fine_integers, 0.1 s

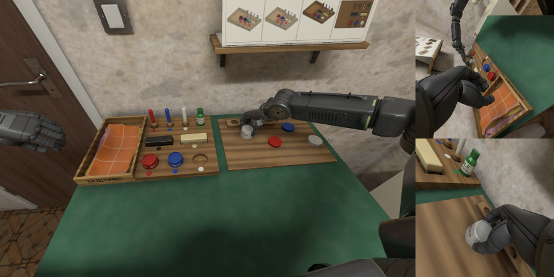R 579 -275 837, 0 0 -100, 95 31 0, 43, tips 13 11 105, 18 68 105, 3 67 105, -10 61 102, -23 63 92. L 455 299 1001, 28 -2 -96, 9 100 1, 19, tips 16 -28 105, 18 -60 105, 3 -60 105, -10 -61 102, -23 -62 92. Base. Head -12 46. Camera 132 -16 1295, 68 -14 -72, -20 -98 0
57923,-27451,83746,18379,25463,2,4322,1252,1136,10454,1785,6776,10511,305,6660,10536,-999,6070,10213,-2290,6278,9159,45530,29903,100122,1318,28552,-96,1896,1568,-2827,10487,1792,-5980,10540,334,-5986,10513,-1040,-6058,10194,-2304,-6207,9196,0,0,0,-2022,8011

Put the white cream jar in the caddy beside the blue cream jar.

57918,-27447,83767,18373,25457,-8,2822,1360,3149,10103,1753,5390,10319,384,5726,10347,-1000,5959,10215,-2286,6155,9158,45522,29894,100126,1317,28546,-99,1838,1575,-2832,10487,1769,-5959,10557,333,-5971,10530,-1038,-6063,10190,-2301,-6224,9196,2,-3,0,-2014,8009
